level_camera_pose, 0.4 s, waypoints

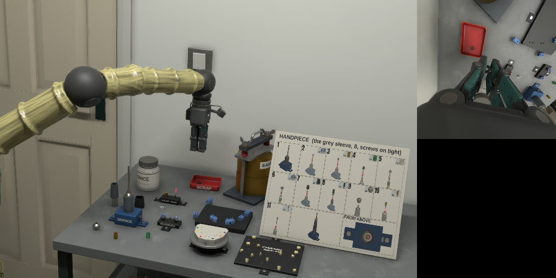R 2 719 1931, -2 100 0, -24 -1 -97, 10. Base. Camera 896, 2 34 94, 100 -5 0
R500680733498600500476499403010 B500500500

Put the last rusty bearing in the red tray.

R510703745499600500483499401000
